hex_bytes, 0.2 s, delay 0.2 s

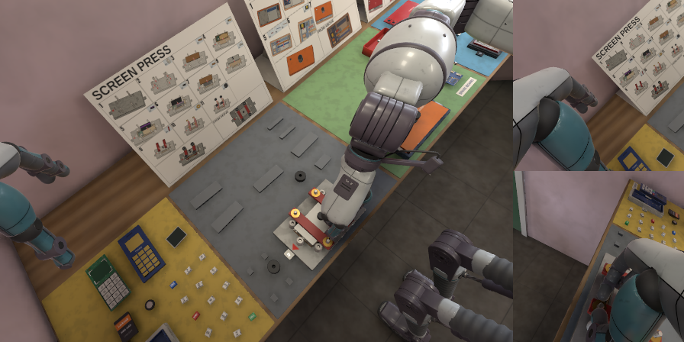R 145 602 189, 18 98 1, -72 14 -68, 5, tips 24 39 134, 27 73 134, 9 56 81. L -314 322 127, 0 100 0, 43 0 -90, 119, tips 21 14 152, 30 -130 154, 6 -130 154. Camera 648, -9 88 47, 99 10 0

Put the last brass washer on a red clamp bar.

800800800800800800F3C80080080080081A802800800800800800800800800800000800800800800800800800800800
